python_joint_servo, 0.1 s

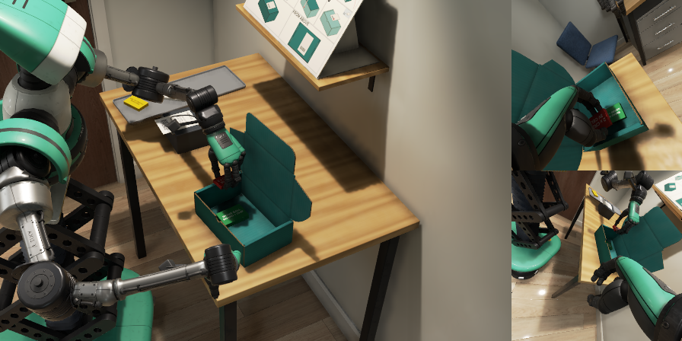R joints 49 69 -27 85 110 -98 -79, 456 -383 141, 0 1 -100, -1 100 1, 26, tips 14 27 125, 24 67 125, 6 67 126, -10 41 66, -21 39 59. L joints 58 27 -51 110 53 -79 8, 480 -19 116, 1 0 -100, -59 81 0, 31, tips 15 -20 124, 23 -66 125, 6 -66 125, -10 -43 56, -22 -42 51. Torso joints 227. Base. Camera 480 -1266 1255, 5 75 -66, 100 -5 2
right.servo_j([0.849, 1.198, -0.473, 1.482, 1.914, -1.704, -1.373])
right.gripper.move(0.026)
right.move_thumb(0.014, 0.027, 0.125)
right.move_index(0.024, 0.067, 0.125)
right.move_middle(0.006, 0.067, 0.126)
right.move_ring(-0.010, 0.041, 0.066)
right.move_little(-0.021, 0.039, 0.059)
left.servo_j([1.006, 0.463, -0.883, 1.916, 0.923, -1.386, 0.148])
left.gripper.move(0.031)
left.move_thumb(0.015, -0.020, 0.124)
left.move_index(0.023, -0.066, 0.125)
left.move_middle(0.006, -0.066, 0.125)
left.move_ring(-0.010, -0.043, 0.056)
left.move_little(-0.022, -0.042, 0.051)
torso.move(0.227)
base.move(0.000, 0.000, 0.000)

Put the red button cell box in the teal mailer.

right.servo_j([0.848, 1.198, -0.473, 1.481, 1.915, -1.703, -1.374])
right.move_thumb(0.015, 0.027, 0.125)
right.move_index(0.024, 0.068, 0.125)
right.move_middle(0.006, 0.068, 0.126)
right.move_little(-0.021, 0.039, 0.060)
left.servo_j([1.079, 0.305, -0.930, 1.707, 0.902, -1.342, 0.088])
left.gripper.move(0.016)
left.move_thumb(0.016, -0.039, 0.120)
left.move_index(0.023, -0.059, 0.123)
left.move_middle(0.006, -0.058, 0.122)
